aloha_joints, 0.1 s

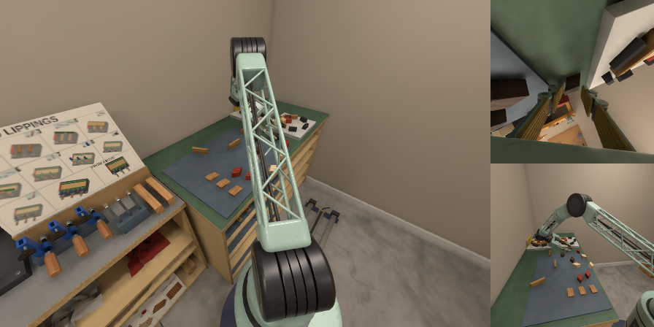R joints 43 58 73 -44 90 -2, 453 -724 45, -81 -18 -56, -16 -85 51, 49. Torso joints 23. Base. Head -52 41. Camera 32 144 601, 47 -59 -66, -79 -62 0
[0.759, 1.005, 1.267, -0.764, 1.566, -0.028, 0.28, 0.023, 0.000, 0.000, 0.000, -0.905, 0.716]

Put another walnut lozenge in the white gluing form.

[0.759, 1.004, 1.267, -0.764, 1.566, -0.028, 0.17, 0.023, 0.000, 0.000, 0.000, -0.905, 0.717]
